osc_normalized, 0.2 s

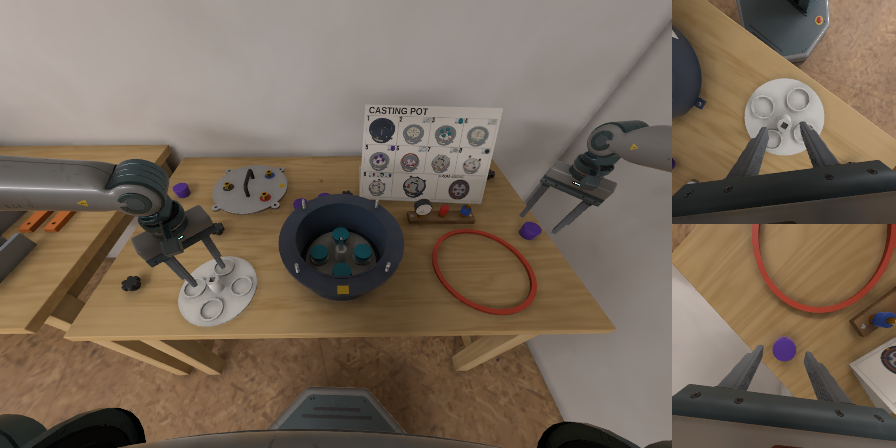R 622 -580 69, 0 0 -100, 71 70 0, 76. L 420 316 89, 0 -1 -100, -71 71 0, 58. Base. Camera 132 2 604, 65 2 -76, 2 -100 0

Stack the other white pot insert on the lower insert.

[0.002, -0.001, -0.002, 0.000, 0.000, 0.000, -0.18, 0.003, 0.001, -0.004, 0.000, 0.000, 0.000, 0.09, 0.000, 0.000, 0.000]
